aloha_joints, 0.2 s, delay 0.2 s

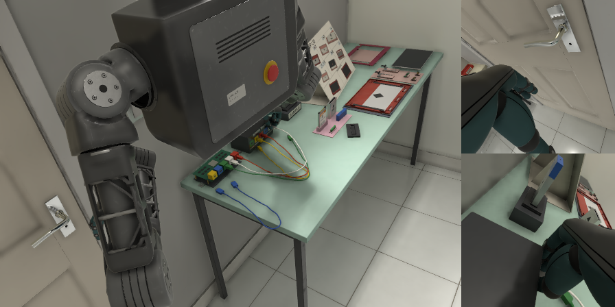R joints 1 32 -4 60 -8 -62 101, 378 -628 54, 4 -4 -100, -7 -100 3, 10, tips 9 35 123, 20 59 126, 6 61 125, -10 43 56. L joints -30 21 -31 134 -36 -97 87, 258 214 236, -1 -1 -100, -58 -82 1, 96, tips 15 12 123, 21 -106 124, 4 -106 125, -13 -107 122. Torso joints 623. Base. Camera -535 492 949, 60 -55 -58, -74 -66 -14
[-0.527, 0.367, -0.536, 2.335, -0.636, -1.692, 1.510, 1.00, 0.015, 0.012, 0.123, 0.021, -0.106, 0.124, 0.004, -0.106, 0.125, -0.013, -0.107, 0.122, 0.022, 0.562, -0.064, 1.039, -0.132, -1.077, 1.771, 0.10, 0.009, 0.035, 0.123, 0.020, 0.059, 0.126, 0.006, 0.061, 0.125, -0.010, 0.043, 0.056, 0.623, 0.000, 0.000, 0.000]

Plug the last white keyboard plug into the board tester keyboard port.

[-0.526, 0.367, -0.535, 2.335, -0.635, -1.692, 1.509, 1.00, 0.015, 0.012, 0.123, 0.021, -0.106, 0.124, 0.004, -0.106, 0.125, -0.013, -0.107, 0.122, -0.030, 0.589, -0.062, 1.080, -0.099, -1.030, 1.715, 0.00, 0.018, 0.063, 0.110, 0.020, 0.041, 0.119, 0.005, 0.044, 0.118, -0.010, 0.043, 0.056, 0.623, 0.000, 0.000, 0.002]
